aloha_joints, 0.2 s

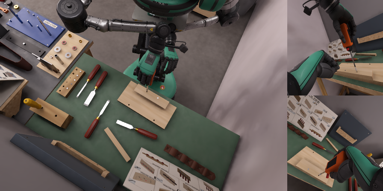R joints 88 18 -94 121 44 -104 115, 390 33 1036, 11 3 -99, 96 -26 10, 36, tips 10 16 124, 20 65 126, 4 68 126, -13 64 122, -28 61 109. L joints -29 31 -52 134 -87 -68 103, 286 82 943, 72 -7 -69, -66 -38 -64, 0, tips 13 -49 121, 22 -49 125, 3 -49 124, -13 -51 122, -28 -53 110. Torso joints 336. Base. Camera 714 62 1732, -33 -5 -94, -25 97 4
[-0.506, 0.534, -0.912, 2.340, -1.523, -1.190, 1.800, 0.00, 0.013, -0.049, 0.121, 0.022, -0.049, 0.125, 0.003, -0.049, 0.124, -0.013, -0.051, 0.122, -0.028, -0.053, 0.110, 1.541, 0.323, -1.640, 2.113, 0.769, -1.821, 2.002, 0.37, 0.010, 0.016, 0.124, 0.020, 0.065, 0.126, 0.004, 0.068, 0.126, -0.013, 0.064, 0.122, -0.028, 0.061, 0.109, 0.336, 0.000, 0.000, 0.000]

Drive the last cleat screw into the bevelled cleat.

[-0.506, 0.534, -0.912, 2.339, -1.524, -1.190, 1.801, 0.00, 0.021, -0.080, 0.101, 0.018, -0.028, 0.113, 0.005, -0.039, 0.119, -0.013, -0.052, 0.122, -0.027, -0.053, 0.110, 1.533, 0.322, -1.648, 2.111, 0.759, -1.816, 2.004, 0.22, 0.014, 0.057, 0.111, 0.020, 0.041, 0.116, 0.004, 0.053, 0.120, -0.012, 0.058, 0.120, -0.028, 0.061, 0.109, 0.336, 0.000, 0.000, 0.000]
